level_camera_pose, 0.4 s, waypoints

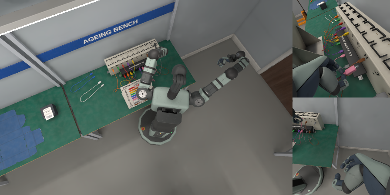R 681 1371 730, -49 71 -51, -8 55 83, 10, tips 15 24 91, 14 56 92, 5 36 62, -8 34 55. L 110 1534 907, 9 84 53, 67 -45 59, 0, tips 14 -30 91, 16 -42 92, 6 -38 53, -8 -36 47. Base. Camera 2523, 2 95 30, 100 -2 0
R670843433451571449492555583010t500500500i500500500m500500500r500500500 L527883477509584553567455559000t500500500i500500500m500500500r500500500 B500500500

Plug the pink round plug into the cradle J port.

R670843433451571449491554583010 L531899483518585550573455551000t502489495i502510494r500500499
